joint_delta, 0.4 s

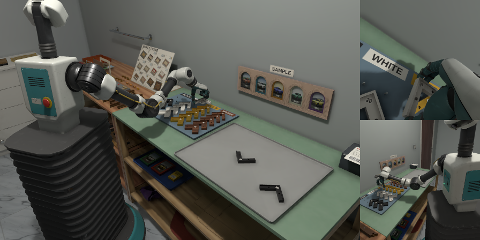R joints 44 20 70 -1 -75 28, 631 -453 62, 2 -1 -100, 81 -58 2, 69, tips 14 5 124, 23 89 125, 6 89 125, -10 43 56, -22 41 51. Torso joints 268. Base. Camera -824 -920 754, 81 34 -47, 35 -93 -6

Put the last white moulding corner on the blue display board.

R573398377297477705485t503537494i499482499m500480497r500499500l501499501 B500500500
